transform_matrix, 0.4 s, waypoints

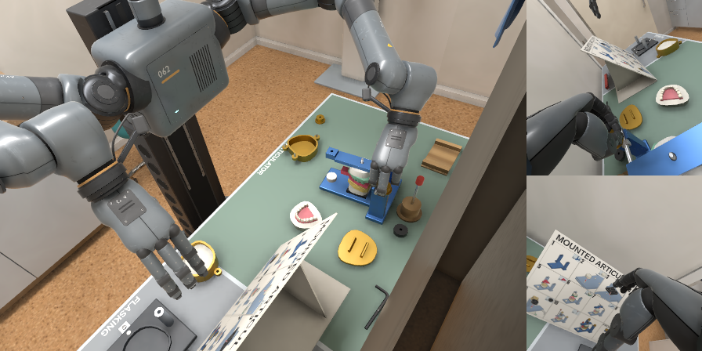R 467 -379 310, -1 0 -100, 98 -17 -1, 96, tips 17 -13 122, 29 106 123, 6 107 125, -18 107 121. L 635 41 140, 3 -3 -100, -17 98 -4, 2, tips 21 -42 119, 24 -53 120, 6 -67 123, -13 -40 60. Base. Camera 789 -471 766, -47 47 -75, 80 59 -14
right matrix: 0.174 0.985 -0.006 0.467 0.985 -0.174 0.003 -0.379 0.002 -0.006 -1.000 0.310; gripper: 0.096; thumb: 0.017 -0.013 0.122; index: 0.029 0.106 0.123; middle: 0.006 0.107 0.125; ring: -0.018 0.107 0.121
left matrix: -0.985 -0.169 0.031 0.635 -0.170 0.985 -0.030 0.041 -0.025 -0.035 -0.999 0.140; gripper: 0.002; thumb: 0.021 -0.042 0.119; index: 0.024 -0.053 0.120; middle: 0.006 -0.067 0.123; ring: -0.013 -0.040 0.060
base: 0.000 0.000 0.000

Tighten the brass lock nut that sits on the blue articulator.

right matrix: 0.171 0.985 -0.006 0.469 0.985 -0.171 0.004 -0.378 0.003 -0.007 -1.000 0.309
left matrix: -0.993 -0.117 0.028 0.638 -0.118 0.992 -0.034 0.041 -0.024 -0.037 -0.999 0.139; gripper: 0.000; thumb: 0.018 -0.063 0.110; index: 0.023 -0.045 0.118; middle: 0.006 -0.045 0.115; ring: -0.013 -0.041 0.058
base: 0.000 0.000 -0.001
